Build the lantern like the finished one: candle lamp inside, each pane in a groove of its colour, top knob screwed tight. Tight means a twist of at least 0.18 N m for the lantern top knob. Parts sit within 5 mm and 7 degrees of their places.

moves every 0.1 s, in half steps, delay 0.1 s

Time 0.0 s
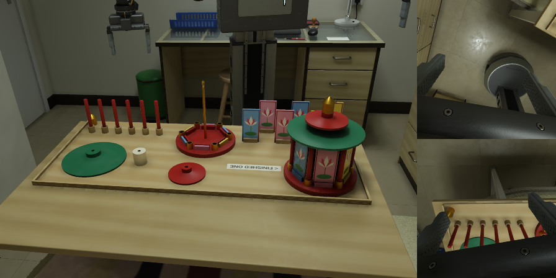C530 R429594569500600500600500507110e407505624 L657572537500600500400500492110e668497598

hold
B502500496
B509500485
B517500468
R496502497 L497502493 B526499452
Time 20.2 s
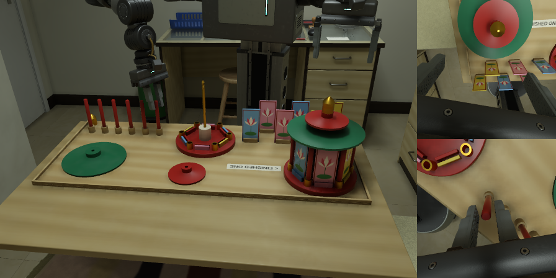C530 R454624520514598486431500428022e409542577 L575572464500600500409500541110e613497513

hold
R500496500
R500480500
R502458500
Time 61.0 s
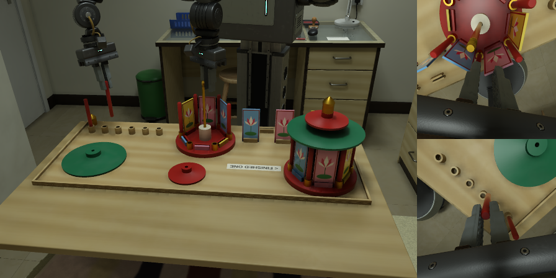C530 R419607519514598486431500428011e402528589 L498609516500600500435500576018e556519510

R596506447 L620508491500536498500e603488470
R598506447 L621508489502536498500e607492475
R600506448 L620512483502536498500e608498479
R601506446 L618512476500534500500
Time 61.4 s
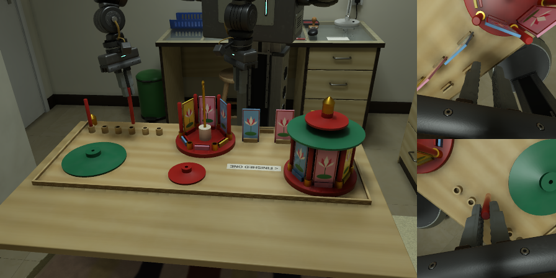C530 R438609509514598486431500428011e412529576 L522611514500600500456500590018e577517503

R602506450 L617512472500534500500
R599506453 L615512470500534500500
R601506456 L614512468500536498500
R603506456 L615512462500536498500e613510512
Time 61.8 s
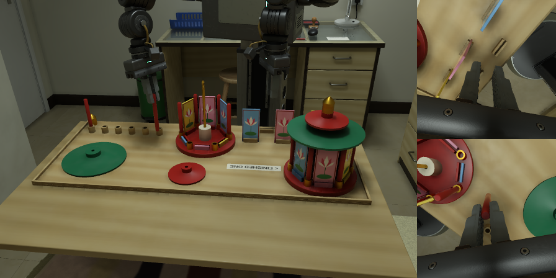C530 R461610497514598486431500428011e431531562 L548614508499600500481500598018e606519500

R604506462 L611512459500536498500e609510517
R608506467 L607514457500534500500e604514523
R607506473 L588518462500530500500e584520520
R606508481 L563520471498524500500
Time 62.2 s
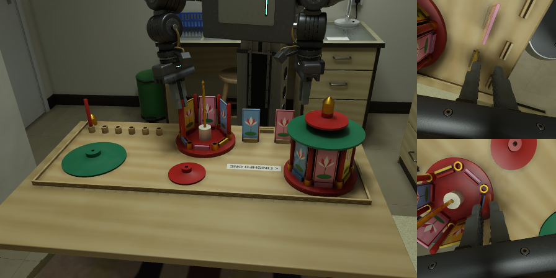C530 R479611490514598487431500428011e444532555 L567616501500600501502499600018e623521503

R588512490 L533516482498516498500
R559514496 L511506493
R530512500
L498498502
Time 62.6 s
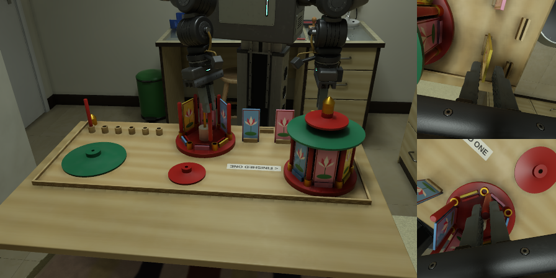C530 R497614488514598486431500428011e458535551 L576619497500600500514500599018e630524505

hold
R500500500
hold
hold
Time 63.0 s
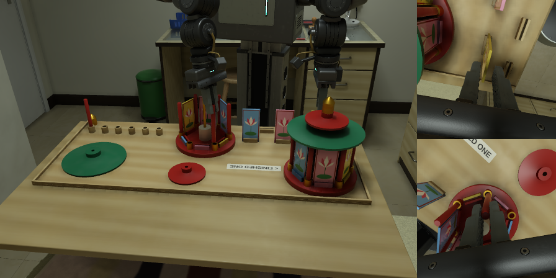C530 R498615488514598486431500428011e459535550 L576619497500600500514500599018e630523505

R500500500 L500504500
R502500500 L502506500
R504504501 L504510501500498500500
R502508500 L502510500
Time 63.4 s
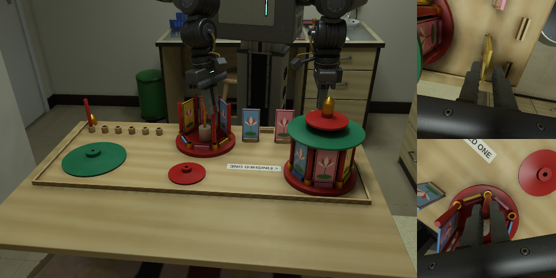C530 R499615488514598486431500428011e459535550 L576620497500600500514500599018e630524505

R500510500 L500512500
R498510500 L500510500
R500510502 L500510500
R500510502 L500510500
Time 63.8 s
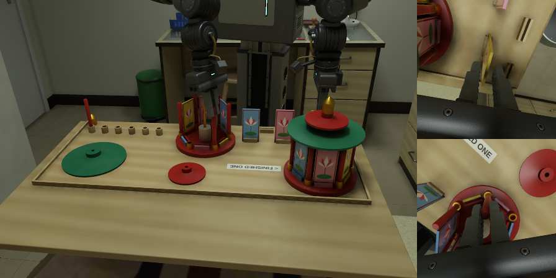C530 R499617488514598486431500428011e459536550 L577622497500600500513500599018e630525504

R500512500 L500510500
R500512500 L500510500
R500512500 L500510500
R500510500 L500512502
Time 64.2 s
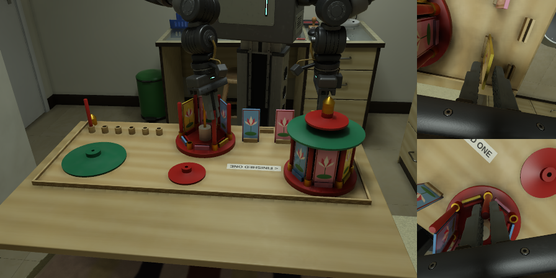C530 R499619488514598486431500428011e459538550 L577624497500600500513500599018e630527504

R500510500 L500510502
R500508500 L500510500
R500506502
hold
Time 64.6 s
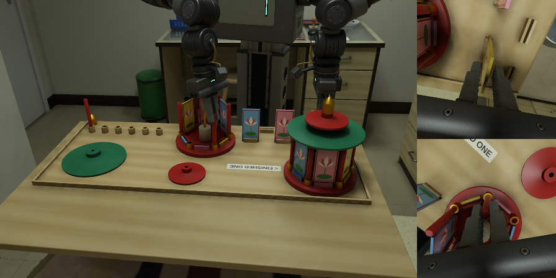C530 R499621488514598486431500428011e459539550 L577626497500600500513500599018e630528504

hold
hold
R500500500502500500513 L500500502500500500482
hold
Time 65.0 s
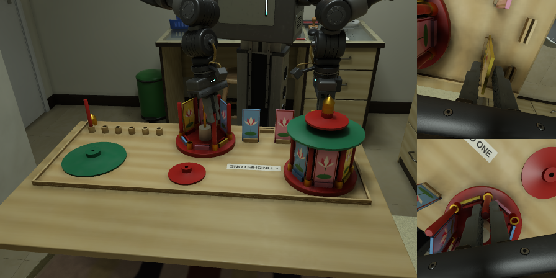C530 R499621488514598486431500428011e459540550 L577626497500600500513500599018e630528503

R500500500
hold
R500498500 L500498500
R500482500 L498482500
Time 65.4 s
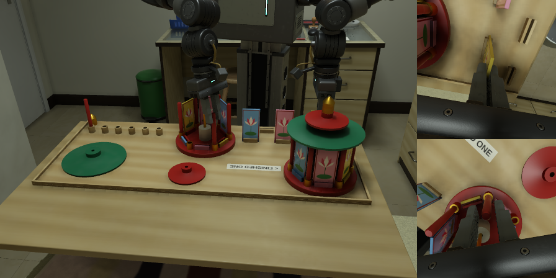C530 R499621488514598487431500428024e460540550 L577626497500600500513500599003e630528503

R498462502 L498462500
R489438505 L486438498500496500500
R476428511 L471424494500488500500
R447444521 L443426488500476500500e454448499
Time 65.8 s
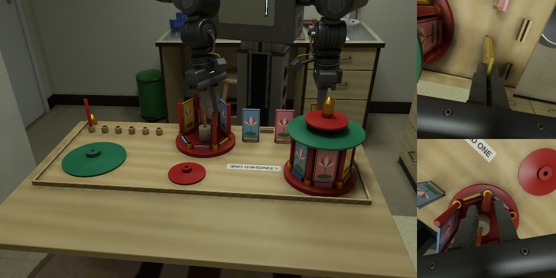C530 R498613488514598487431500428024e459535550 L575618497500600500512500599003e630525505

R419474533 L422440483500468500500e428454492
R395500540 L404452480500462500500e415462488
R387508543 L400454482500460500500
R389510545 L401456484500460500500
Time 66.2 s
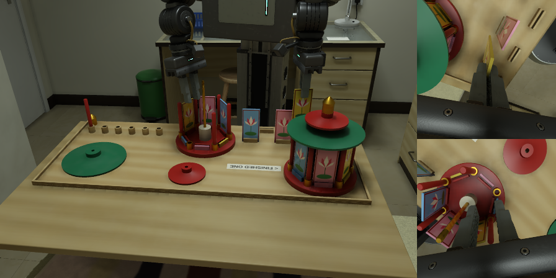C530 R481608494514598486431500428024e444530556 L560606493500600500489500599003e618516504

R391508545 L403454486500460500500
R391508545 L405456489500460500500
R389510543 L402454490500460502500e408470511
R387510545 L400456492500460502500e406458523
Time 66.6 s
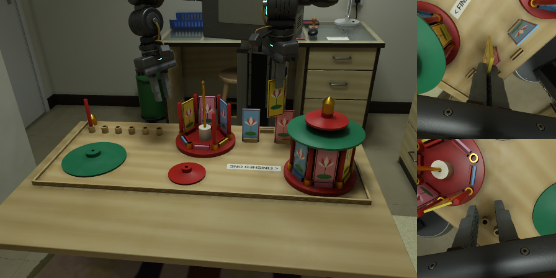C530 R460610503514598486431500428024e425530565 L541597491500600501462500593003e600511503

R389508545 L400452496498460500500
R389506545 L403452502498460500500
R389508543e443498561 L404454511500462500500e409480530
R391510543e449498559 L411462518500462500500e414474536
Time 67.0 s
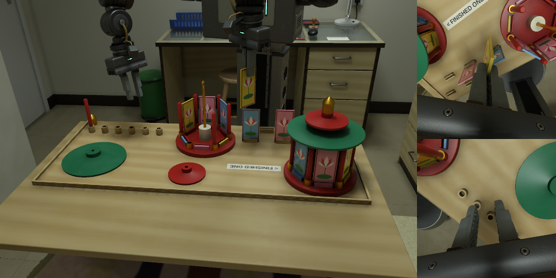C530 R437611512514598486431500428024e411531577 L521588490500600500438500579003e581505508

R391508543 L416468524500464502500e420480537
R391508545 L436502523498472502500
R389508545 L459542518500482502500
R391510541 L485584508500492500500
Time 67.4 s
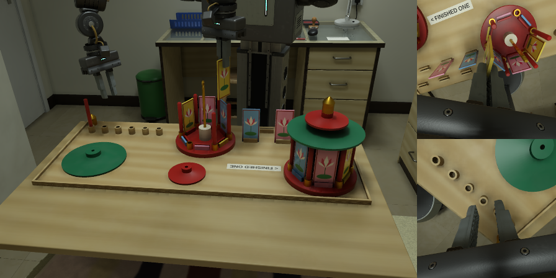C530 R412613522514598486431500428024e399532591 L505587495500600500422500562003e564504513

R400512536 L496606501
R421516529 L502616500
R447516521 L502612500
R476512511 L500588500
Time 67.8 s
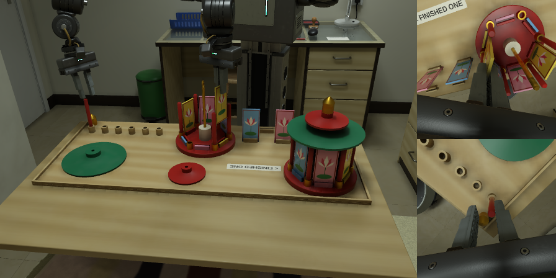C530 R396616528515598487431500428024e396534597 L504608495500600500421500561003e562518507

R491504505 L502566500
L500534500
hold
hold
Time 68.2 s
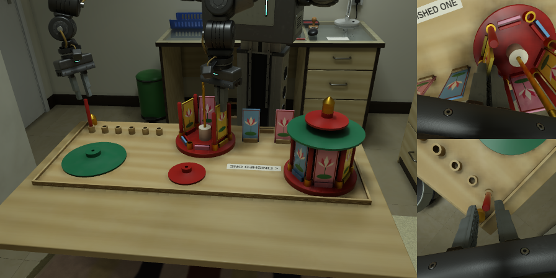C530 R395617528514598487431500428024e395534597 L504617495500600500421500562003e561524505

hold
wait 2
R502502498 L502500500
R502506498 L500502500
R502510500 L500506500
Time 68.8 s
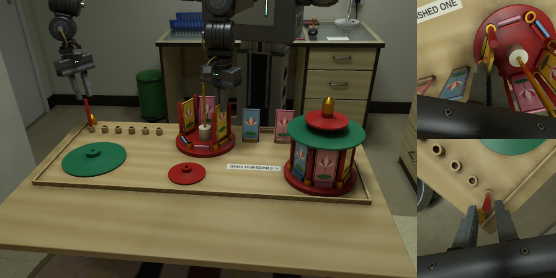C530 R395617528514598487431500428024e395534597 L504617495500600500421500562003e561524505

R500512500 L500508500
R500512500 L500510500
R500510500 L500508500
R500510500 L500508500
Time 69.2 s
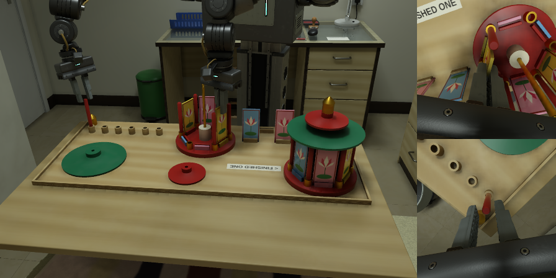C530 R395620528514598487431500428024e395536597 L504619495500600500421500562003e561526505

R500510500 L500508500
R500510500 L500510500
R502510500 L500510500
R502512502 L500508500
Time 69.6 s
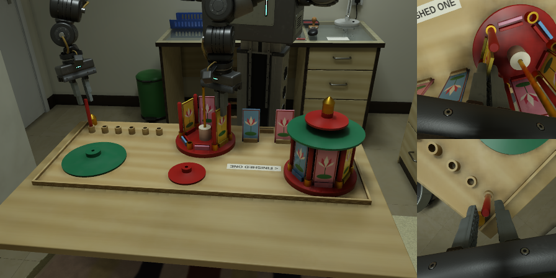C530 R395622528514598487431500428024e395537597 L504621495500600500421500562003e560527505

R500512502 L500508500
R500510500 L500508500
R500508500 L500508500
R500506500 L500506500
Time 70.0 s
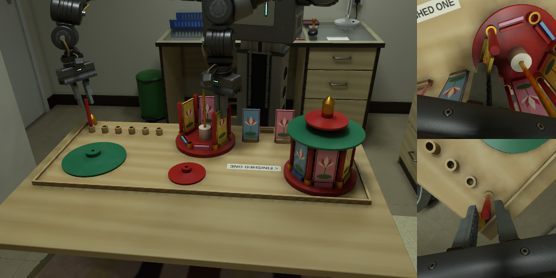C530 R395624528514598487431500428024e395538597 L504623495500600500421500562003e560528505

hold
hold
hold
R500500500500500500476 L502500500502500500515
hold
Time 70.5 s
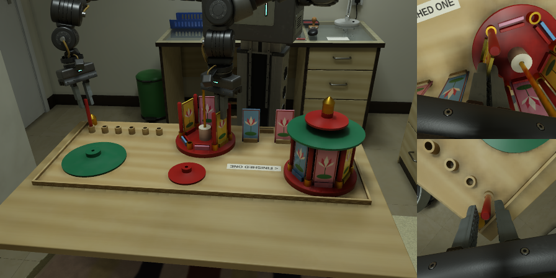C530 R395625528514598487431500428024e395539597 L504623495500600500421500562003e560528505

hold
L500500500
hold
hold
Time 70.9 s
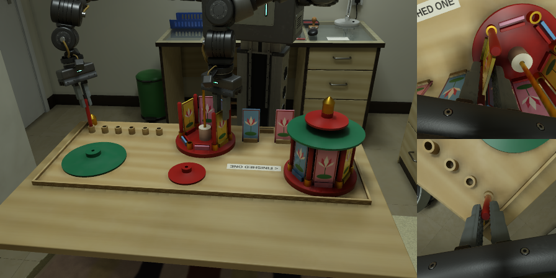C530 R395625528514598487431500428011e395539597 L504623495500600501421500562018e560529504

R502490498 L500492500
R502472498 L500474500
R502448498 L504452501
R506422499 L512434502498506500500e517450508
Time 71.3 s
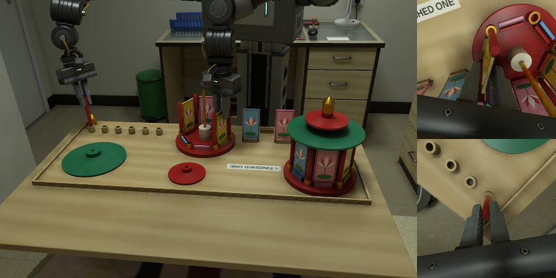C530 R395623528514598487431500428011e395537597 L504621495500600501421500562018e560527505

R521416493 L525440506500514500500e529446506
R547436480 L544464506500526500500e543460498
R575468468 L560490506500534500500
R595494455 L566502503500540500500
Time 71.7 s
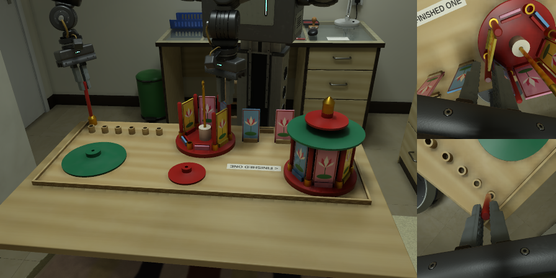C530 R399608527514598486431500428011e397529597 L509611496500600500427500568018e566518505

R604504452 L564508505500540500500
R606508452 L564508507500540500500
R605506454e540500447 L563510509500540500500
R607508455e546500444 L565510509500540498500
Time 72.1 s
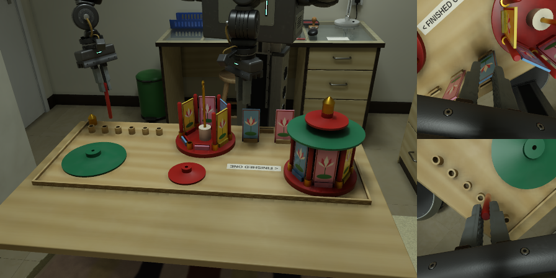C530 R421608516514598487431500428011e405529584 L523612497500600500451500587018e581516502

R608506453 L566512507500540498500
R608508453 L564512507502540500500
R606506452 L564510507502538500500
R608508453 L564510507500538500500e555494500
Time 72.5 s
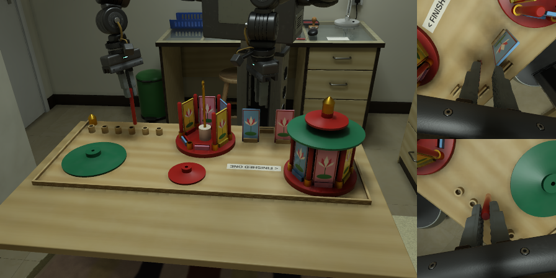C530 R440609508514598487431500428011e413530576 L534614499500600500474500596018e589516501

R606506452498500500500 L563512509500538500500e552496501
R606506452 L561514509500540500500e550500501
R606508452 L551516507500536500500e547510499
R601510456 L534516503500526500500e531516496
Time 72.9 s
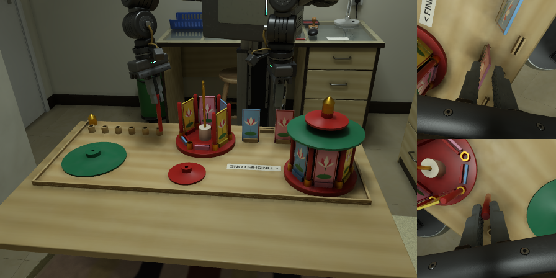C530 R461611499514598486431500428011e427531564 L547616500500600500500500600018e600516501

R588514462 L518514503500516498500e513516496
R560514472 L506508501500508498500
R533512484
R511506493
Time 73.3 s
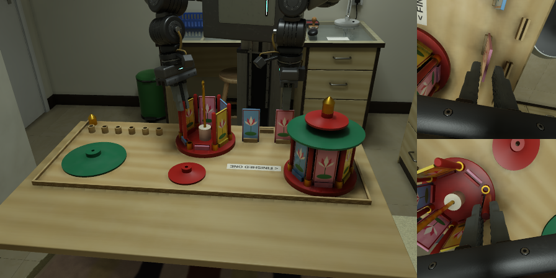C530 R479614491514598486431500428011e443534556 L552619500500600500514500599018e604518501

hold
R500500500
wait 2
R502500500 L500502500
R502500498502500500500 L502506500
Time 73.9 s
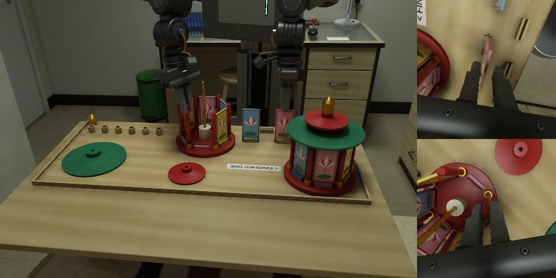C530 R480614490514598486431500428011e445534555 L551619501500600500514500599018e604518500

R502504498 L502510500
R500508500 L502512500
R500510500 L500510500
R500510500 L500510500
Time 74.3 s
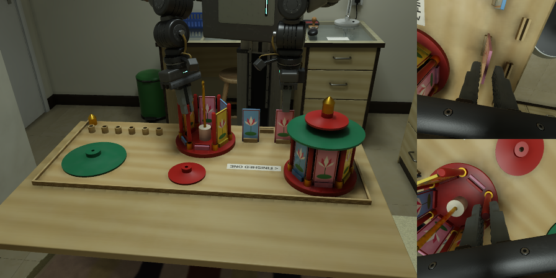C530 R480615490514598487431500428011e446535554 L552621501500600501514499599018e604520500

R500510500 L500510500
R500512502 L500510500
R500510500 L500510500
R500510500 L500510500
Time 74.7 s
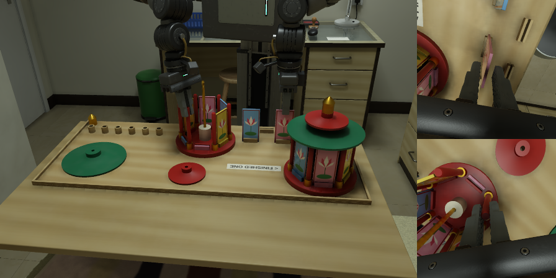C530 R480618490514598487431500428011e445537554 L552623500500600500514500599018e603521499

R500510500 L500510502
R500512502 L500510502
R500512502 L500512500
R500510500 L500510500
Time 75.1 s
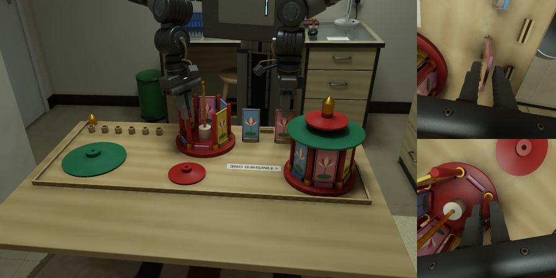C530 R480620490514598487431500428011e445538554 L552625501500600500514500599018e603522499

R500508500 L500506500
L500502500
hold
hold
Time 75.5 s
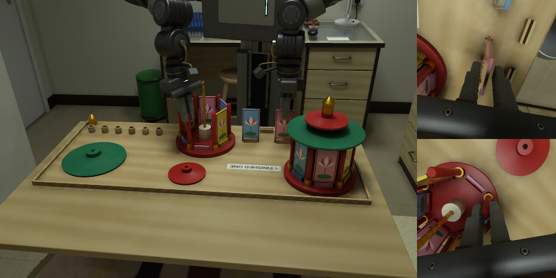C530 R480621490514598487431500428011e445539554 L552626501500600500514500599018e603524499

R500500500500500500513 L500500500500500500482
hold
hold
hold
hold
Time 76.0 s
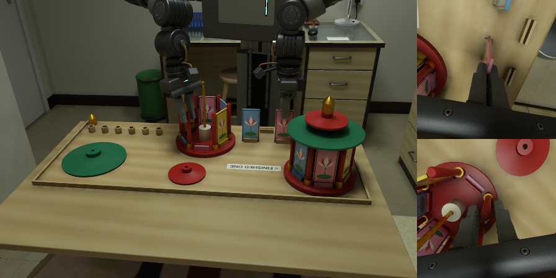C530 R480621490514598487431500428024e445539554 L552626500500600500514500599003e603524499

hold
R500490500 L500490502
R500470500 L500472502
R496446501500502500500 L494450497
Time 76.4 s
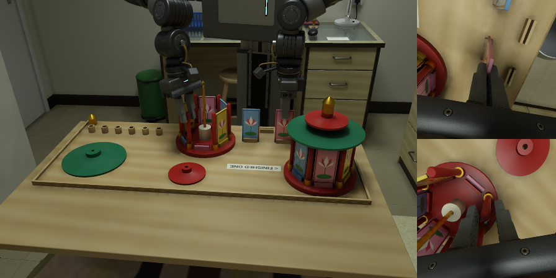C530 R480620490514598487431500428024e445537554 L552625501500600500514499599003e603522499

R486428500500504500500 L483428492
R466438499498510498538 L460418484e477444519
R434478495496520497500 L435424475e451450517
R406518495497528495500 L416434466e431460515
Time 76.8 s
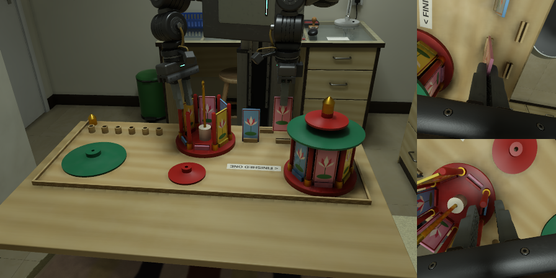C530 R478609490514598486429500430024e444531556 L549614499500600500514500599003e602515501

R390542491497532495500 L406442463e421468515
R388546490495534495500 L406444464
R388548492492536497500 L405442468
R388544492492536497500 L407440473498498502500
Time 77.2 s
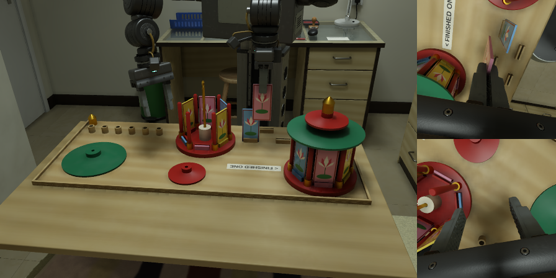C530 R458615488513597481415501447062e432536560 L531601492501600501514499599003e587508505

R386546494494536499500 L404440476
R384548492494536499500 L400444480
R388548490492534499500 L399450486
R388548492492534499500 L400456494
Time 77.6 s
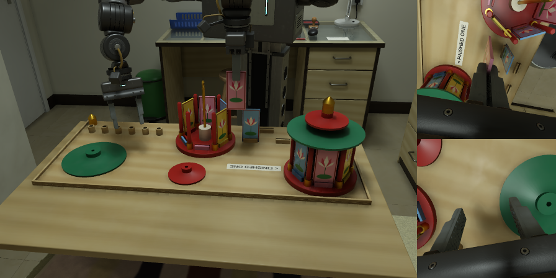C530 R433625486508596473404500472062e421546566 L509588487500600500513500599003e563504513

R390546493492534499500 L404464507
R404542492492530501500 L419490515
R432538494494524501500 L445530514e447526519
R462526497496516501500 L475572509e479538491
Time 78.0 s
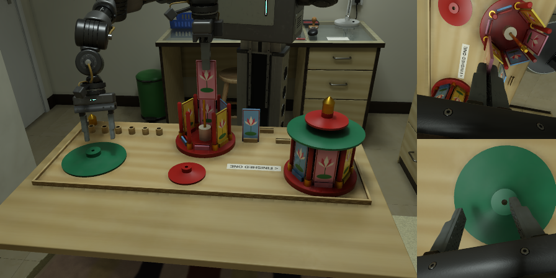C530 R412634485503594466400500493062e419554568 L491584489500600500513500599003e545508521

R486512496 L494598501
R498502498 L500612498
L500614500
L498600502
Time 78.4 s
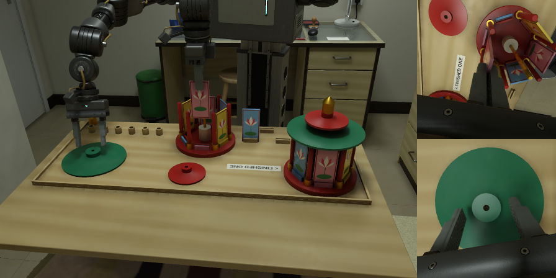C530 R409637485501594465400500498062e419555568 L490600489500600500513500599003e545516517

L500576502
L502548500
L502522500
hold
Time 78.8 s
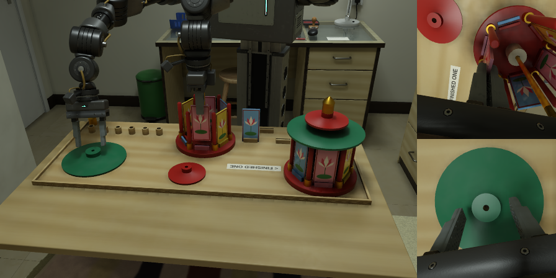C530 R409637485501594465400500498062e419555568 L489616489500600500513500599003e544526514

hold
hold
hold
R500500500
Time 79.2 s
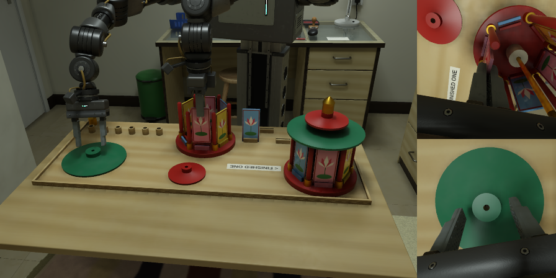C530 R409637485500594465400500498062e419555568 L489617489500600500513500599003e544527514

L500500500500502500500
L500502500
L500506500500502500500
L500510500
L500512500
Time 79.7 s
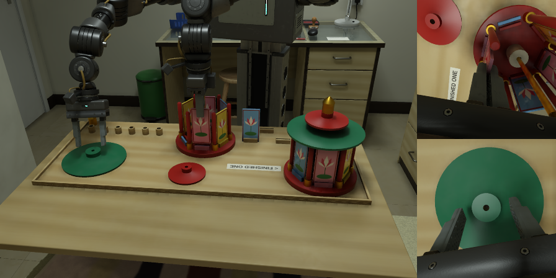C530 R409637485500594465400500498062e419555568 L489618489500600500514500599003e544528514

L500512500
L502510500
L502508500
L500510500
